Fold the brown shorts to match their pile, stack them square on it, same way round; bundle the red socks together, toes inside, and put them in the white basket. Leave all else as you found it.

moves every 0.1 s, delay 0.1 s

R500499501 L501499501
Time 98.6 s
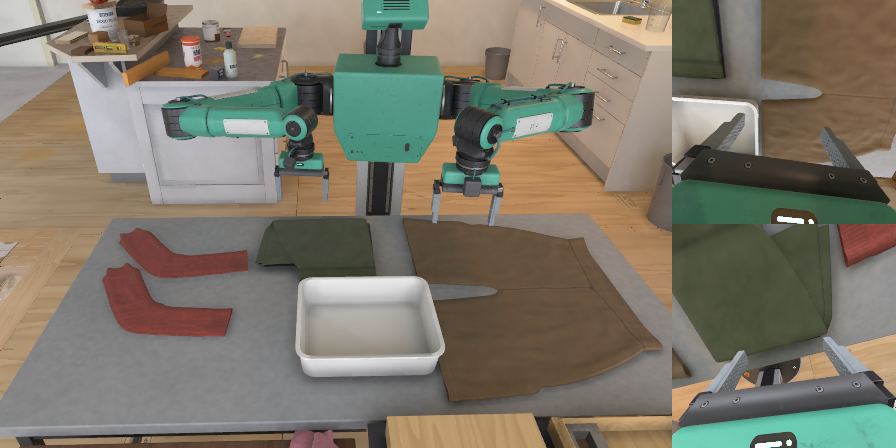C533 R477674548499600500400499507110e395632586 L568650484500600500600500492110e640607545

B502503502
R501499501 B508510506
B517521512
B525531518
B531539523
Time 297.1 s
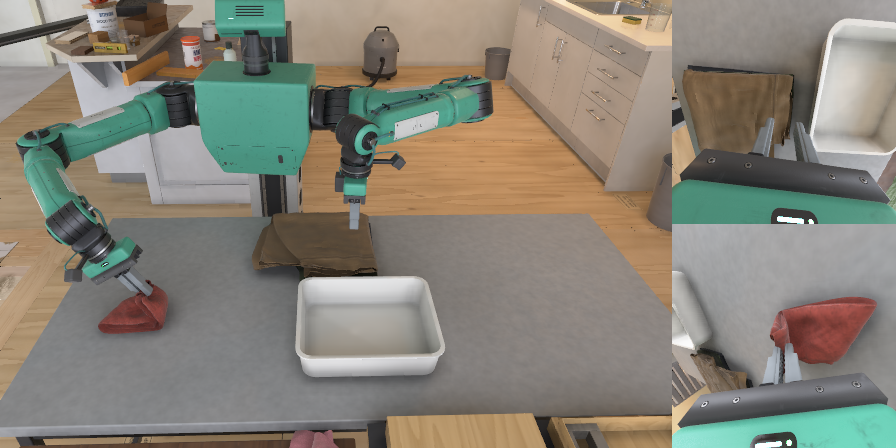C533 R396686465553585501415553498004e318637543 L510659497499600500492500400029e583606556

R489504500500501491500
R489505500500501491500
R490507501500501492500
R491507501500501492500
R492505501500502492500
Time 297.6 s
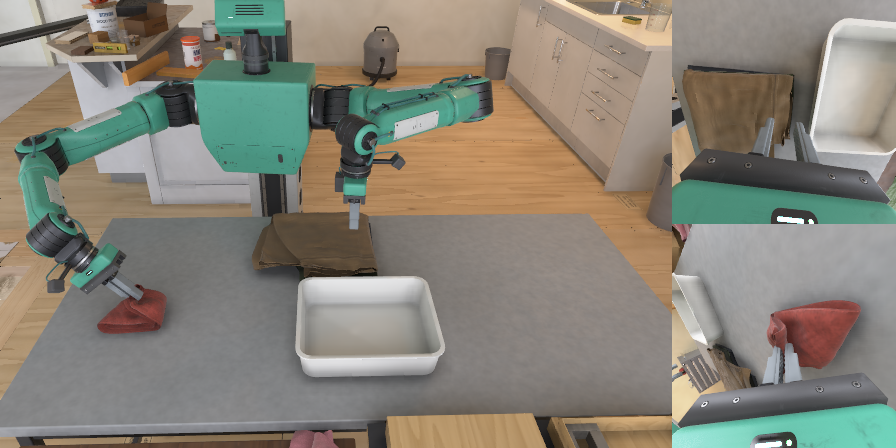C533 R391688465564577500423564500004e313643547 L510659497500600500492500400029e583605556

R492505501500502493500
R494504501500501495500
R495503501500501495500
R496502501500500496500
R497502501500500497500
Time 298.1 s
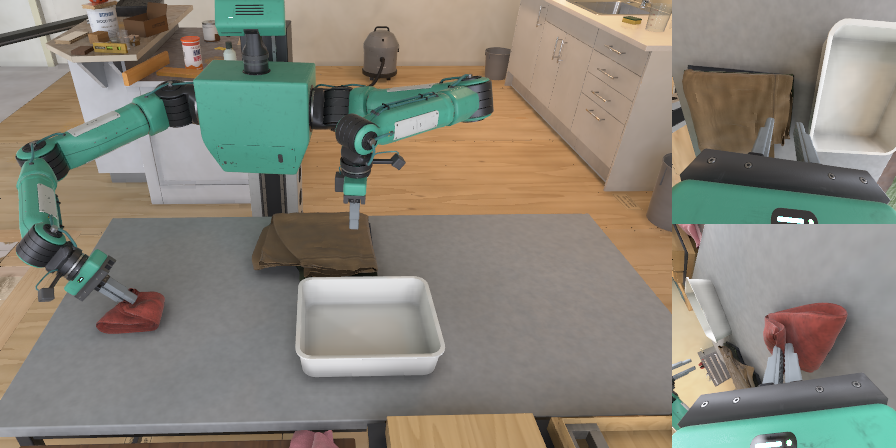C533 R388691465573568498432573502004e311648551 L510659497499600500492500400029e583605556

hold
hold
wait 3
R501498501
hold
hold
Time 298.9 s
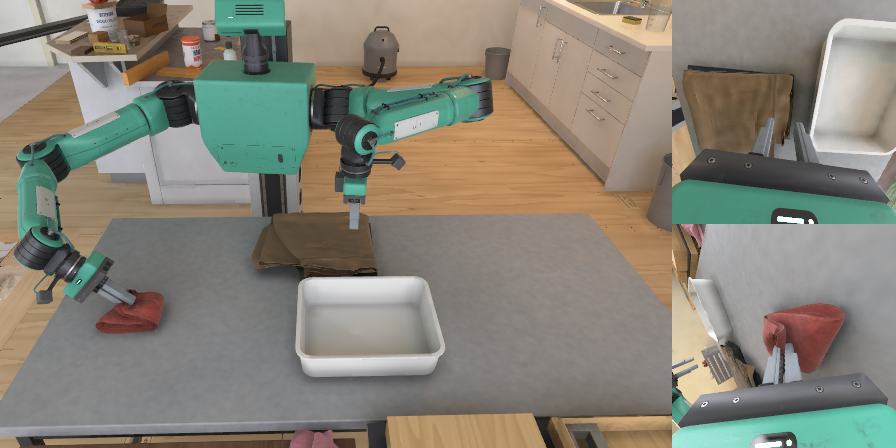C533 R387692465574567498433574501004e310649551 L510659497500600500492500400029e583605556

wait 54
R501498501500500500516
hold
R502497501
R502497501
hold
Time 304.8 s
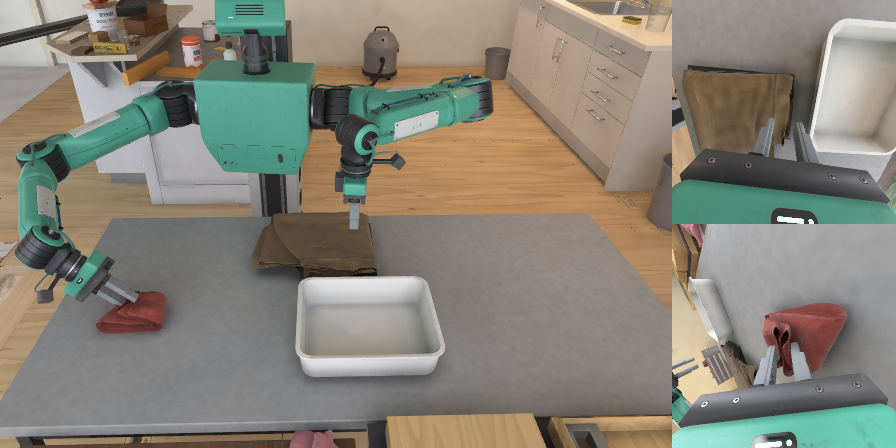C533 R388691465574567498433574502020e310649551 L510659497500600500492500400029e583605556

hold
R496499501500500503500
R493499501500500506500
R492499501500500507500
R492500501500500507500
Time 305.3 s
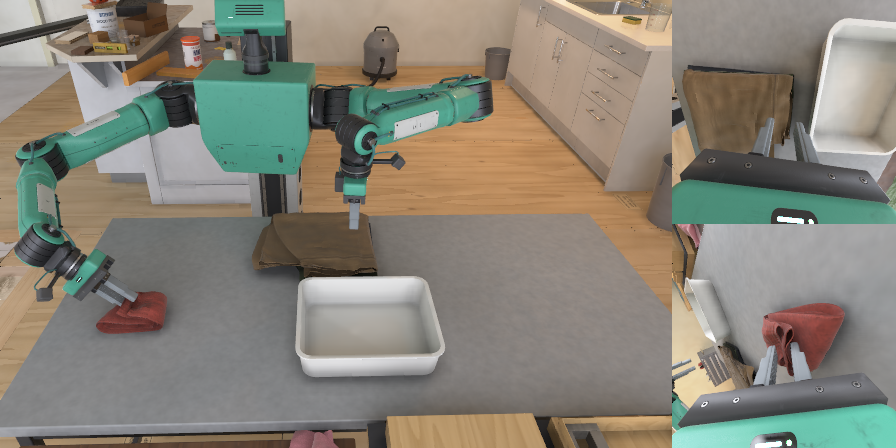C533 R387691465571570498430571501020e310647551 L510659497500600500492500400029e583605556

R492500501500500507500
R492499501500500507500
R492500502500500507500
R492499501500500507500
R492498501500500507500
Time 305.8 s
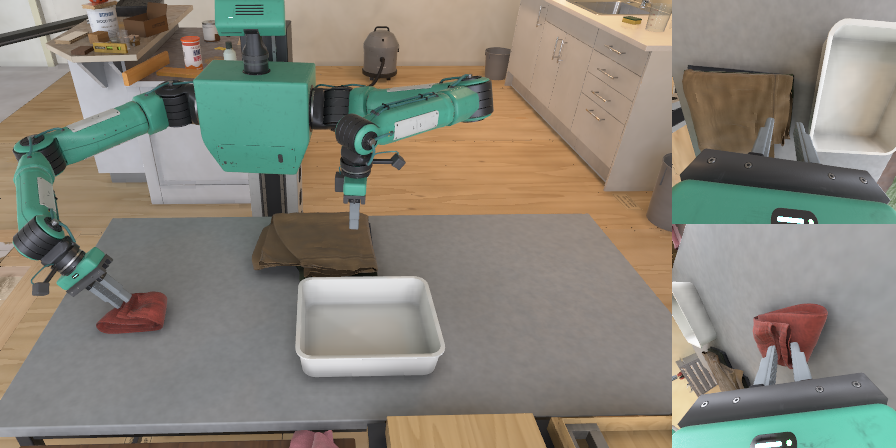C533 R383691465563578499422563502020e310643550 L510659497500600500492500400029e583605556

R492497501500500507500
R492494501500500508500
R493490501500500507500
R495490501500501505500
R495493502501502504505
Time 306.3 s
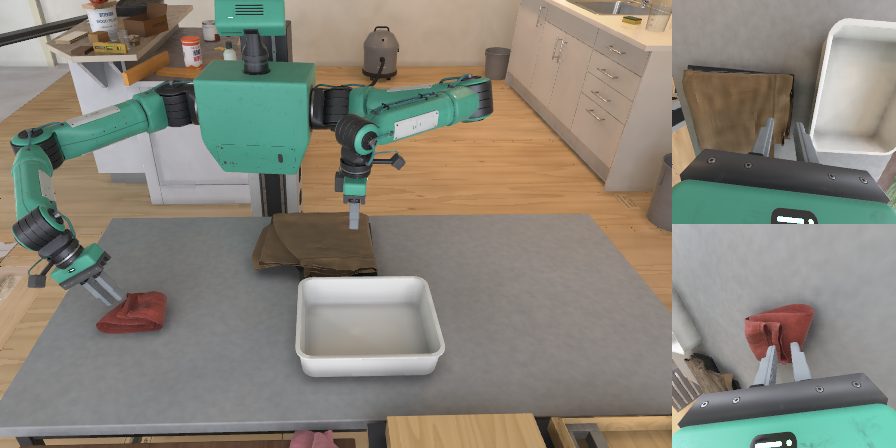C533 R379689465551586499414551502020e311639549 L510659497500600500492500400029e583605556

R494493502501503505500
R493490502501504506509
R493488504501505507500
R491487505502505508504e502484498
R491487505502505508500
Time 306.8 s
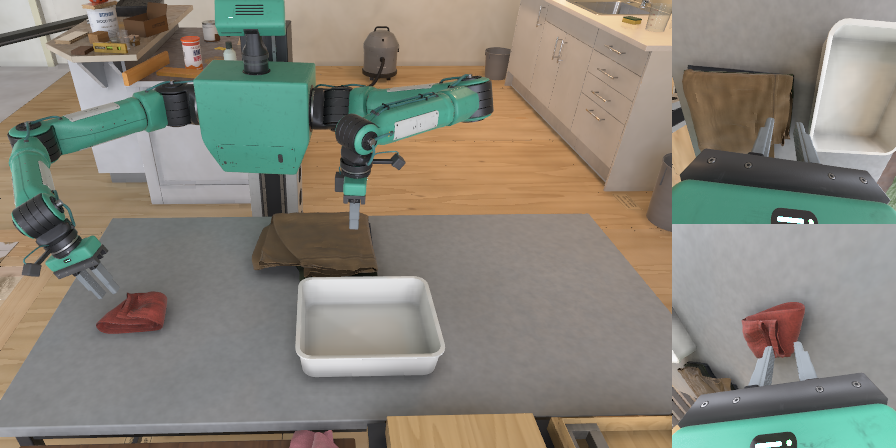C533 R375685466542591497410542508029e310634550 L510659497500600500492500400029e583605556

R491487504502505508504
R490488505502506508500
R490488506502506508503
R490489507502505508500
R491489507502505508500
